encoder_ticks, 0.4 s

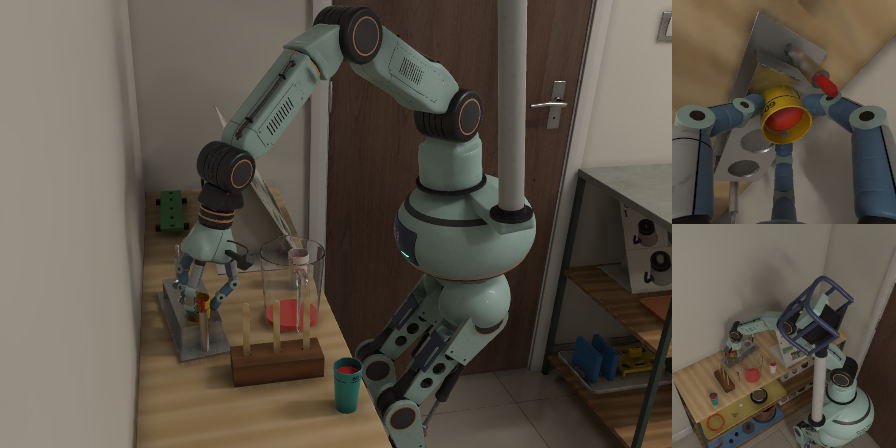R joints -31 46 77 -12 37 32, 557 333 77, 24 8 -97, 96 11 24, 39, tips 0 -28 146, 24 14 146, -23 13 146. Torso joints 269. Base. Camera 576 1390 697, -22 -89 -41, -97 23 3
1693,2566,2923,1908,2469,2417,39,0,-28,146,24,14,146,-23,13,146,269,0,0,2048

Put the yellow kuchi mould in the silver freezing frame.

1693,2567,2922,1908,2469,2417,38,0,-29,146,25,15,146,-24,14,146,269,0,0,2048
